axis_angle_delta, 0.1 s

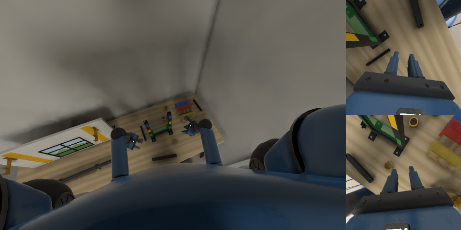R 416 -147 134, 29 40 -87, 82 -57 1, 32. L 360 189 128, -4 -27 -96, -86 49 -10, 28. Base. Camera 94 -2 989, 47 -8 -88, -16 -99 1

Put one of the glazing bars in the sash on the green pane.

right position: 0.0 -0.4 -0.1; rotation: 1.00 0.02 0.02 0.3
left position: 0.0 -0.4 0.1; rotation: 1.00 0.06 -0.02 0.3
base: 0.5 2.9 -1.4
